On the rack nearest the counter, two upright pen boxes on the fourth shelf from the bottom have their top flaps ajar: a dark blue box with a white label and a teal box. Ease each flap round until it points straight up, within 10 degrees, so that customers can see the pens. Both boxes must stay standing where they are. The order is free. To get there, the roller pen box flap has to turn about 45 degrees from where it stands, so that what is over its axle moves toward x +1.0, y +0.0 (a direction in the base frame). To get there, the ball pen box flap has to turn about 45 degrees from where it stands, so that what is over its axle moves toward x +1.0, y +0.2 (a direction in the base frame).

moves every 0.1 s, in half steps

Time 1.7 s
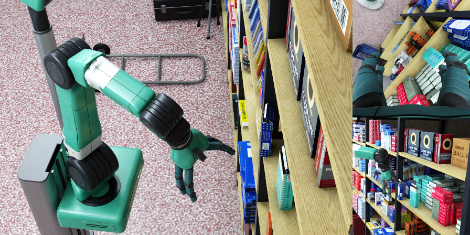C544 R504775479539591514567462563126t518426647i518574647m482574647r482426647e423719520

R541538515513532484500
R540536516513532484500
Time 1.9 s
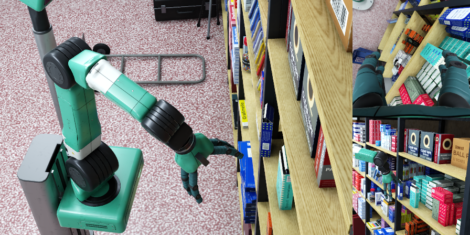C544 R508779480545588514572455553126t518426647i518574647m482574647r482426647e423719521

R538532518513532484500
R538530518514532483500
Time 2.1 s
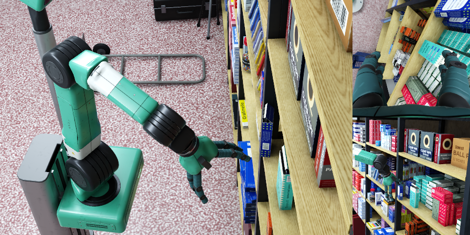C544 R513782482551585512574449543126t518426647i518574647m482574647r482426647e422719522

R537528519513532484500
R536526522513534484500
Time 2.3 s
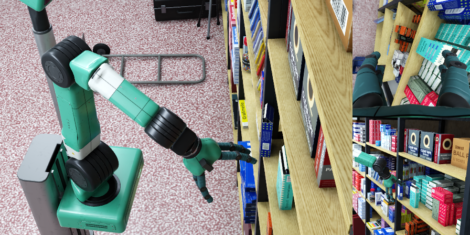C544 R517785484557581510576443532126t518426647i518574647m482574647r482426647e421719522

R535522523513534484500
R534518522513532481500
